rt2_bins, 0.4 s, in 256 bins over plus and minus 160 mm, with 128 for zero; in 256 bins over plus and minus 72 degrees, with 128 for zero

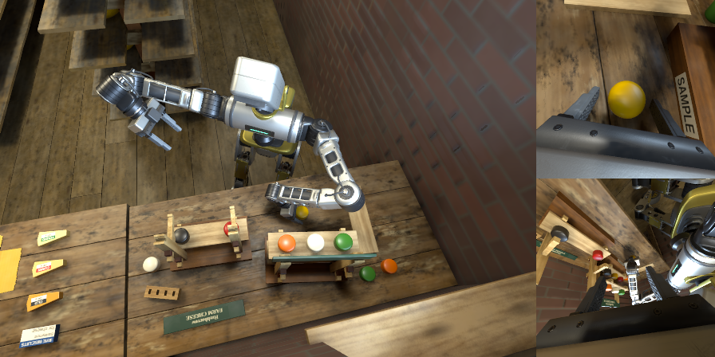R 299 -244 395, 2 60 -80, -100 0 -3, 69. L 289 248 24, -7 62 -78, 99 11 0, 88. Base. Camera 693 168 1119, -43 -9 -90, -28 96 4

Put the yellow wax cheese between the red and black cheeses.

0 128 128 128 128 128 128 95 128 128 128 128 128 128 137 128 128 128
